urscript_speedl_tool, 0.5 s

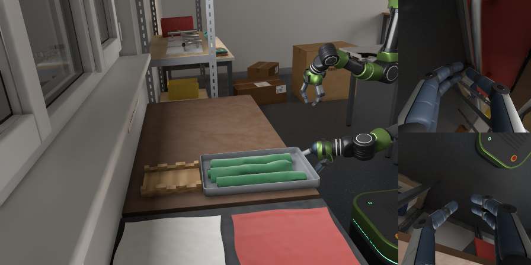R 483 537 1547, 0 100 -1, 63 0 -78, 24, tips 0 -21 146, 12 20 146, -12 20 147. L 330 663 1143, -66 72 21, -69 -69 22, 5, tips 0 11 145, 12 -11 147, -12 -11 147. Base. Camera 1370, -3 39 92, 100 7 0

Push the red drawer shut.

speedl(in_tool([0.000, 0.000, 0.000, 0.00, 0.00, 0.00]), a=5) # right
rq_move(206) # right
set_thumb([0.000, 0.000, 0.000]) # right
set_index([0.000, 0.000, 0.000]) # right
set_middle([0.000, 0.000, 0.000]) # right
speedl(in_tool([-0.001, 0.000, 0.000, 0.00, 0.00, 0.00]), a=5) # left
rq_move(237) # left
set_thumb([0.000, 0.003, 0.002]) # left
set_index([0.000, 0.000, 0.000]) # left
set_middle([0.000, 0.000, 0.000]) # left
set_base([0.000, 0.000, 0.000])
